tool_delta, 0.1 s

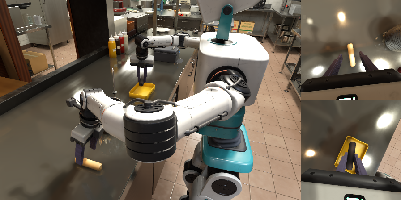R -43 528 1101, -1 97 24, 100 3 -6, 26. L -227 550 516, -24 97 9, 35 0 94, 70. Base. Camera 620, 1 52 85, 100 -2 0

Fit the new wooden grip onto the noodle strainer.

R503503507498503497474 L500500500 B500500500
